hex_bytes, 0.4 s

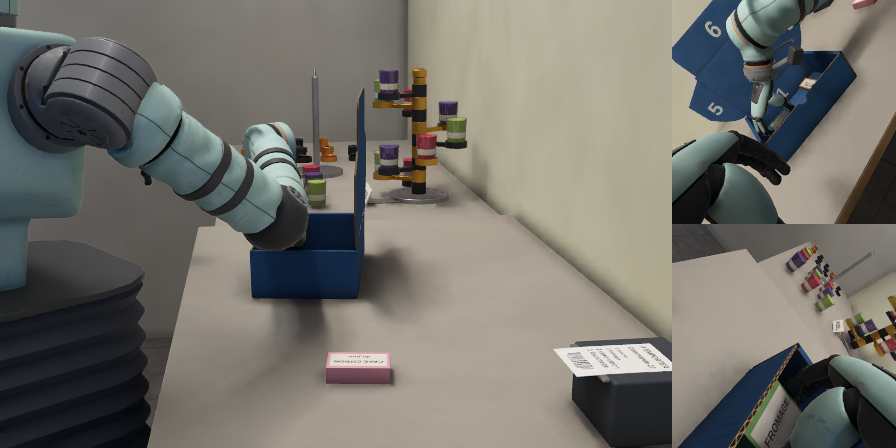R -94 408 1537, 14 99 -1, 8 0 100, 52, tips 13 6 105, 18 71 105, 3 71 105. L -317 313 1590, 0 100 0, -99 0 17, 55, tips 12 -5 105, 17 -73 105, 4 -73 105. Base. Camera 464, 0 25 97, 100 2 0

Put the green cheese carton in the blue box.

83B7FB98F8008008008948008008008008008008008008008008008008008008004F1800800800800800800800800800800800800
